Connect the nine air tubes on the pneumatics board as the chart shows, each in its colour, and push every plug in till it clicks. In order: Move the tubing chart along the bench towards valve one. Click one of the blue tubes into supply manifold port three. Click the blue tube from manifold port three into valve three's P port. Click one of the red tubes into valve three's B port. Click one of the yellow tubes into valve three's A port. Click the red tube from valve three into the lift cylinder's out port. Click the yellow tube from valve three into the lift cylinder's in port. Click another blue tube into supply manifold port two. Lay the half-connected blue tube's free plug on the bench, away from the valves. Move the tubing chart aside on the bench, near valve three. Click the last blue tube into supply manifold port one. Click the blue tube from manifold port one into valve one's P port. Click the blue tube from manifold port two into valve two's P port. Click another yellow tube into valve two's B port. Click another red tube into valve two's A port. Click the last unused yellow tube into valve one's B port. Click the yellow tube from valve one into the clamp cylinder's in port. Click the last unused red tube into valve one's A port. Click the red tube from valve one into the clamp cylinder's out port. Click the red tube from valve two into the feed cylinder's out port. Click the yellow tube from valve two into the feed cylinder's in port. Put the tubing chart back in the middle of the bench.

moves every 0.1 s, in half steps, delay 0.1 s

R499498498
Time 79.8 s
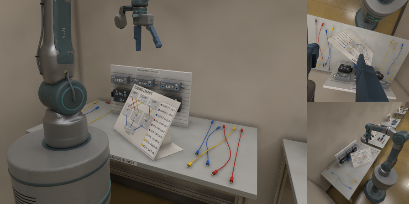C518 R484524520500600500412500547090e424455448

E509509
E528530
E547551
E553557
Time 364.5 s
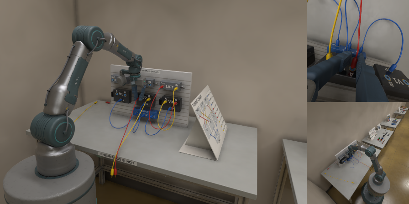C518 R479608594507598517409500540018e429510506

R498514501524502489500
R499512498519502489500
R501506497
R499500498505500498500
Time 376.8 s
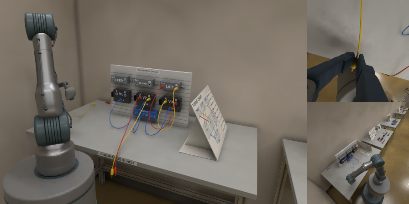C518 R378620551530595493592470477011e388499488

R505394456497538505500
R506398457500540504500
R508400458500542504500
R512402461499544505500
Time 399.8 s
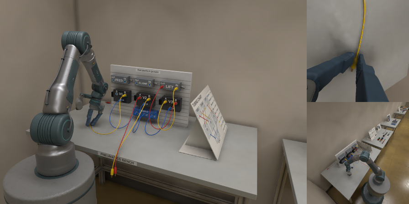C518 R403646578470594486415467459011e412517522

R499478497
R504452497500502500500
R518428495502508496500
R537418493503514495500
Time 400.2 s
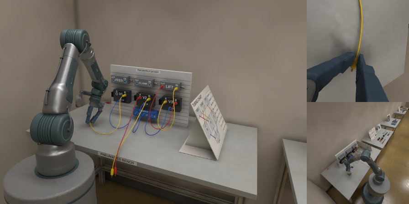C518 R405637578471595487414468461011e411513517

R557412490503520493500
R574412489503524493500
R582416489501526490500
R587420489501526490500
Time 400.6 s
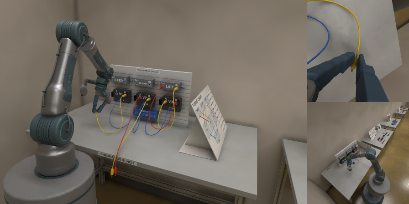C518 R420619576475597494406474476011e414505503

R589424489501526488500
R592428489500526488500
R594432489500528488500
R597434491499528488500
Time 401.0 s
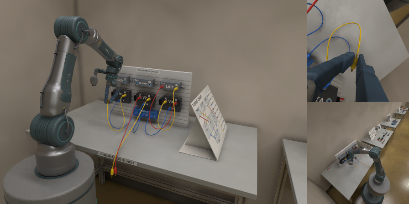C518 R440603574482598500402482496011e417502494

R596436491500528488500
R598440494500528488500
R602442497497528488500
R603446501496526488500
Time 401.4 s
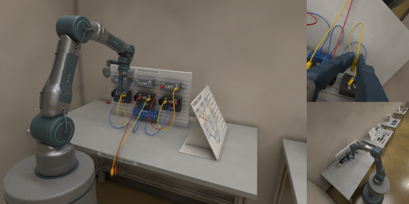C518 R462590572490599502402490518011e421502492

R605452505498526488500
R603458509497526488500
R591474519497522490500
R574492531497518492500
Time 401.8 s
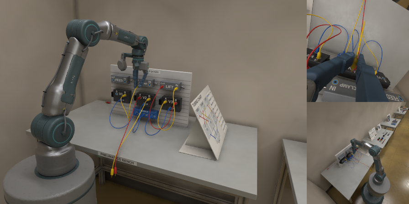C518 R484581575497600501407497536011e430507498

R546510536498512494500
R524518531
R508512518
hold
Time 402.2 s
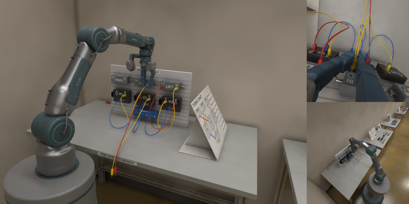C518 R491584581499600500409500541011e435512505

hold
hold
R497498499
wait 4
R496496500
hold
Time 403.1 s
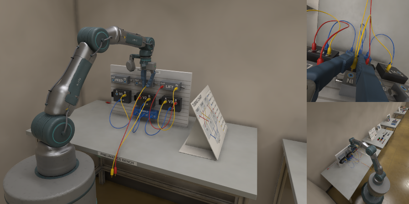C518 R491584581500600500409500541011e435512505

hold
hold
R501498502
R503498507500498500500
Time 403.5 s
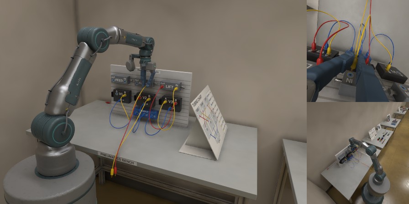C518 R491584582500600500409500541011e435512505

R505498511
R502498510
R501498506
R501498506501500497500
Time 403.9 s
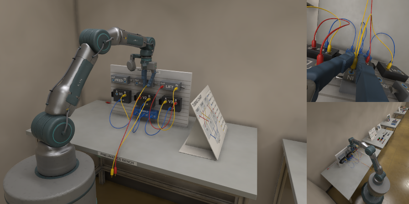C518 R492584584500600500408500540011e436514508

R502498504
R502498504
hold
R498498501
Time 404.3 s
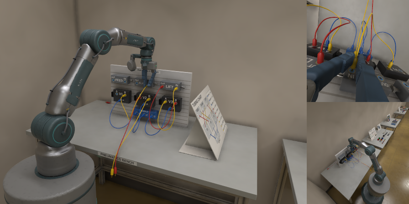C518 R492584585501600500408500540011e437514508

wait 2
R498498501
R500498504
R501498506
R501498508
hold
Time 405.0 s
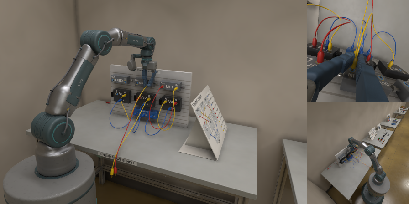C518 R493584586500600500408500540011e437515509

R500498504
hold
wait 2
R497498499500500500500
hold
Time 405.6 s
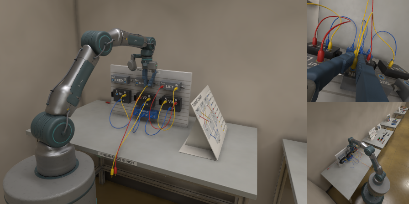C518 R493584586500600500409500540011e438516510

hold
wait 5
R497498499500500500510
R497498499500500500507
hold
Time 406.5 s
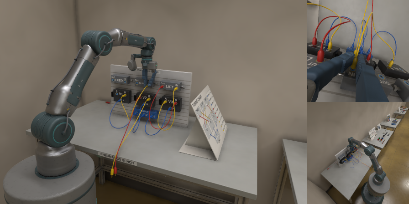C518 R493584586500600500409500540021e437516510

R498496496
R498498496502500499500
R497506499509500496500
R496512500515500493500
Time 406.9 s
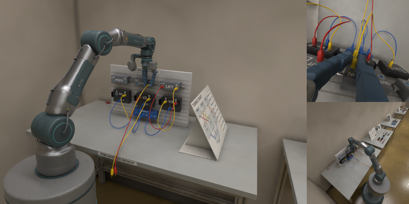C518 R493585587501600503409500540018e436514508

R494510496515502493500
R496506495511502495500
R499502498
R500500500502500499500
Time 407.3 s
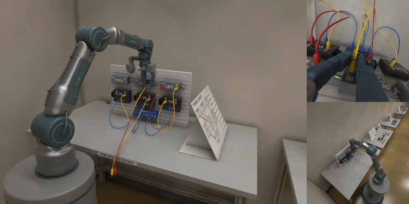C518 R492587586505599510409500541018e434511504

hold
hold
R498496496502500499482
hold
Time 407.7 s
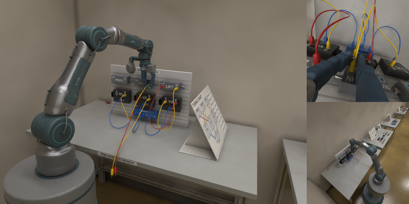C518 R492587586505599511409500541018e434511504

R497496499500500500500
hold
hold
hold
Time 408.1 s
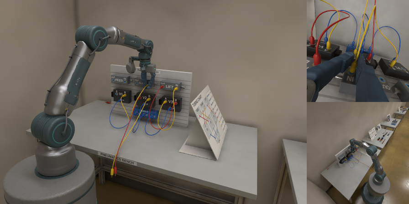C518 R492587586505599511409500541012e434510503

R497498499498500501500
R499494498489500505500
R500492500484500508500
R502494504489500505500
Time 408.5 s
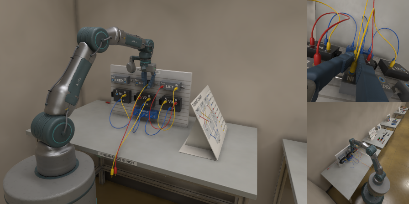C518 R492586586502600504409500542012e436513507

R505496511
R505498515
R507498519
R508498523502498499500
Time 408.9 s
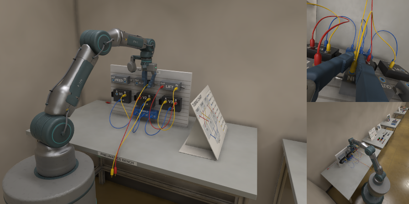C518 R493586586500600501409500542012e438516509

R508496523
R505496515
R506494517
hold
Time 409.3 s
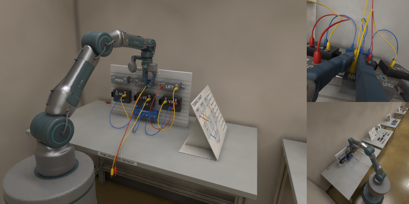C518 R493586587500600501409500542012e438517511

R505494515
R502494510
R500494504
hold
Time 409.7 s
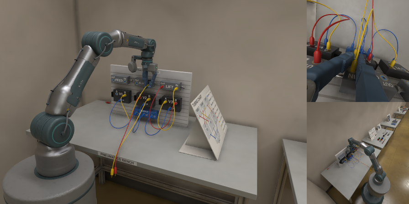C518 R493586587500600502409500542012e438516510

R500494504
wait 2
R498494501
R497494497
hold
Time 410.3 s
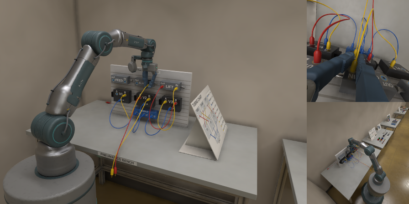C518 R493586587501600502409500541012e438516510

R497494497499500498510
R497494497499500498509
R497494497502500499500
hold
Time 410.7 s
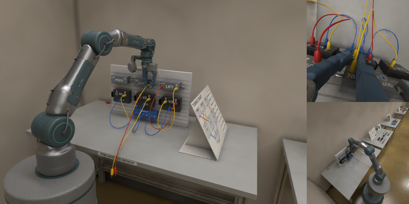C518 R493586587501600502409500541021e437515509

R498494496
R497474497
R491450495
R472432493
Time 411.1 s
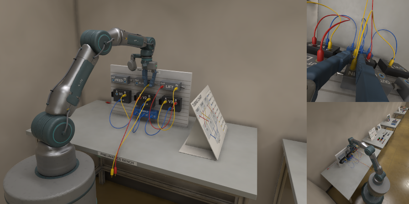C518 R493581587501600502409500541021e436514508

R449426490500500500497
R416444495505500496500
R389470503510500493500
R375490511514500491500
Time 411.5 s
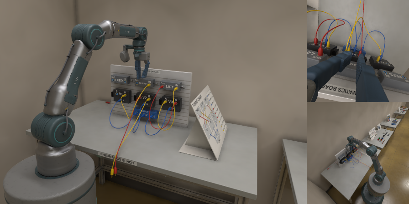C518 R479570586504600505409501542018e430509503

R376502517516500491500
R382514526518498492500
R384520531518498492496
R388528538518500492500
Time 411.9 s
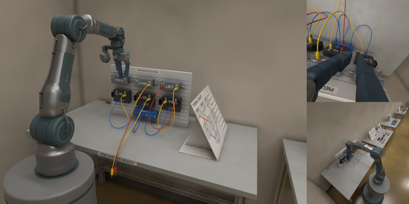C518 R450572592512598518409503541014e412500491

R392534546520500491500
R399540554521498493500
R407546562521498493496
R415552570521498493500
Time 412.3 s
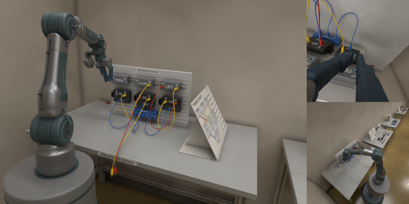C518 R427582604519593532409504542009e405500492

R423556578521498493500
R437560586521498493500
R450562591522500495500
R464564598520500496500
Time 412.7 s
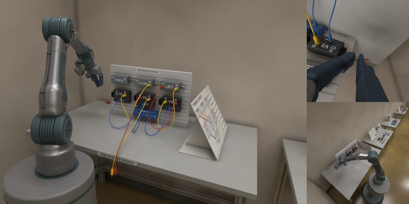C518 R413595623524586545409503542009e400505505

R476564600520498496503
R489566603517498495503
R501566605517500495503
R510566607515500495495
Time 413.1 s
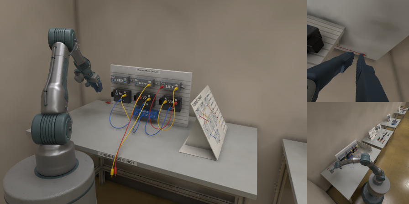C518 R409609645527579555409502542012e397518524

R517564606514498496500
R527560604514498496500
R534558601512500497500
R536552591
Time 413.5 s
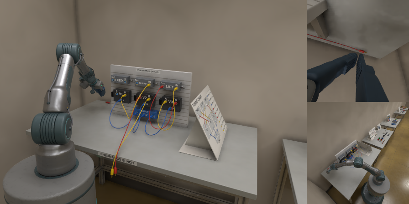C518 R413623668528574561409501541004e398537542

R535544578
R530536557
R525530535
R516514517
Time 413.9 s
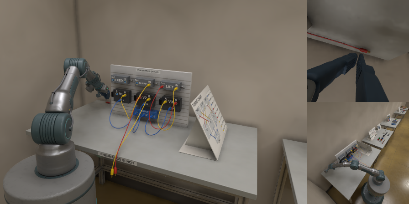C518 R418632682528574562409500541004e400554552

R509502505
hold
hold
hold
hold
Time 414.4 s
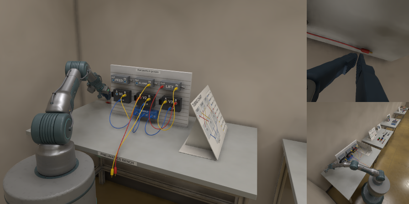C518 R419633683528573562409500541004e401555552

hold
R503496497
R505496496
hold
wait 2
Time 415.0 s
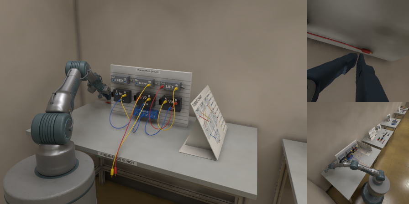C518 R420633683528573562409500541004e401555552

R508504503500498500500
R517512512501496502500
R524520520501496502500
R528522523502494499500
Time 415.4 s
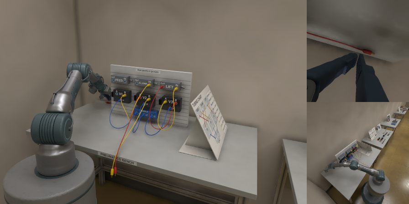C518 R422635685527573563408500540004e402558553

R521518519
R512512514
R506508510
R506508510
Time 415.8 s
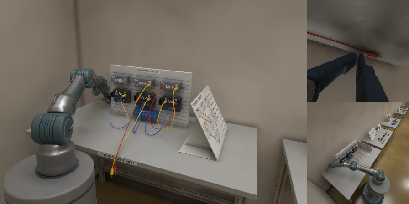C518 R426640690526573563407500537004e405568557

R506506509
R504502505
R503498501
hold
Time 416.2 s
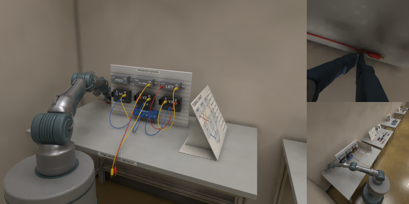C518 R427641692526573564407500537004e406572558

hold
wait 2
R500498496
R500500496
R500502496
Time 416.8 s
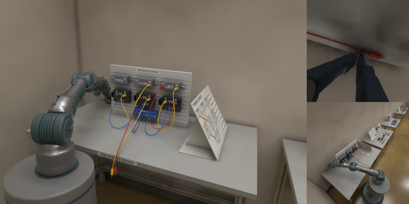C518 R427642692526573564407500538004e406573558

hold
R500500496
R500500496
R500502496
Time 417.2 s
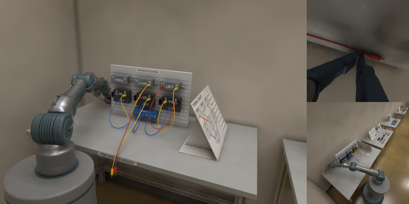C518 R427643692526573564407500538004e406573558

R501502497
R502502495
R500496496
hold
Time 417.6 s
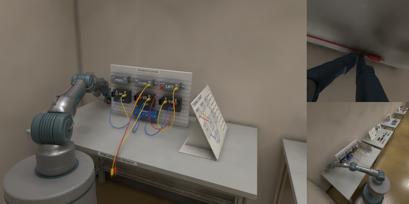C518 R427643692526573564407500538004e406573558

hold
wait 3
R503496497498500501500
R503496492
R496496474
